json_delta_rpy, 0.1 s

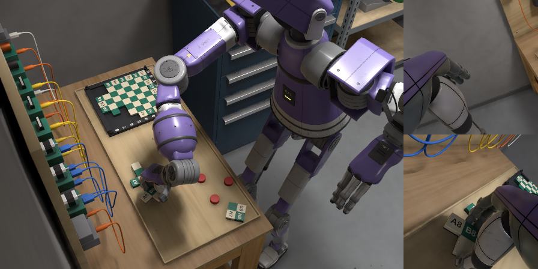R 517 -78 54, 0 -1 -100, 17 -99 1, 51, tips 15 14 124, 23 79 125, 6 80 125, -10 42 57. L 302 385 433, 0 0 -100, -100 0 0, 96, tips 15 12 123, 21 -106 124, 4 -106 125, -13 -107 122. Base. Camera 914 570 1260, -42 -47 -77, -76 65 2

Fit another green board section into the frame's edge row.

{"right": {"position": {"x": -0.7, "y": 0.4, "z": 2.0}, "rotation": {"roll": -0.3, "pitch": -0.4, "yaw": 0.0}, "grip": 0.37, "ring": {"ring_x": 0.0, "ring_y": 1.2, "ring_z": -1.0}}}
